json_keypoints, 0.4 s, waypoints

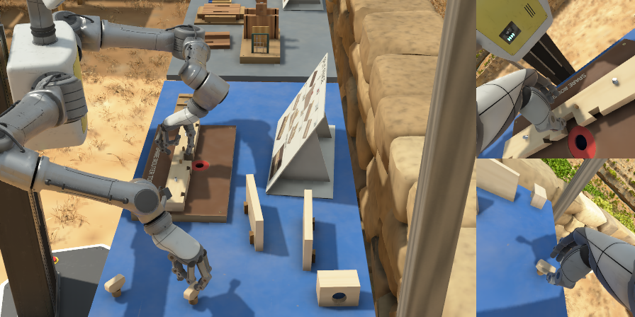R 341 -653 854, 0 0 -100, 75 -67 0, 33, tips 15 26 134, 26 75 136, 7 75 135, -11 44 71. L 383 -98 859, -4 -6 -100, 97 -23 -3, 47, tips 13 -17 135, 25 -86 137, 6 -75 133, -11 -43 72. Camera 227 -1806 1923, 16 82 -54, 98 -20 -1
{"right": {"points": [341.4, -652.7, 973.9, 321.3, -635.1, 854.0, 360.7, -670.3, 853.9], "thumb": [14.6, 26.2, 134.0], "index": [25.7, 75.1, 135.6], "middle": [7.3, 75.4, 135.2], "ring": [-11.0, 43.9, 70.9]}, "left": {"points": [388.0, -91.1, 978.9, 415.5, -105.8, 858.3, 350.1, -90.0, 860.2], "thumb": [13.0, -17.0, 134.6], "index": [24.7, -86.4, 136.7], "middle": [6.0, -74.5, 132.6], "ring": [-10.9, -43.4, 71.5]}}

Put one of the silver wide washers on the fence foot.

{"right": {"points": [341.3, -652.9, 973.8, 321.2, -635.1, 853.8, 360.8, -670.6, 853.7], "thumb": [14.4, 26.5, 134.0], "index": [25.6, 75.1, 135.6], "middle": [7.3, 76.0, 135.4], "ring": [-11.0, 44.0, 70.9]}, "left": {"points": [388.0, -91.1, 978.8, 427.5, -108.7, 857.7, 338.1, -87.2, 860.4], "thumb": [8.8, 9.7, 132.8], "index": [15.9, -111.7, 134.4], "middle": [6.9, -46.9, 82.8], "ring": [-10.9, -43.4, 71.8]}}
